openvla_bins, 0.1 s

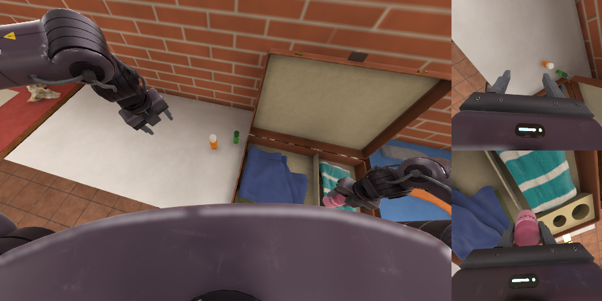R 435 188 585, 0 48 88, 79 54 -30, 49. L -221 -90 505, 0 24 97, 75 -64 16, 69. Base. Camera 754, 0 -49 -87

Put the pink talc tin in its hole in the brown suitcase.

140 137 123 127 133 136 102 128 128 128 128 128 128 160 128 128 128
